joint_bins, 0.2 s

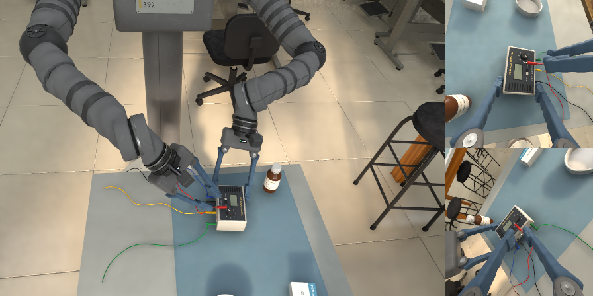R joints 79 15 -86 54 -87 64 -27, 711 36 80, 15 64 -75, 64 -64 -42, 20. L joints 60 34 -67 96 -156 79 24, 666 104 36, 53 -24 -81, -25 -96 11, 71. Camera 1155 -110 743, -65 23 -72, 22 97 11

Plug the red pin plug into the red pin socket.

136 123 118 125 121 135 189 41 128 128 128 128 128 128 128 126
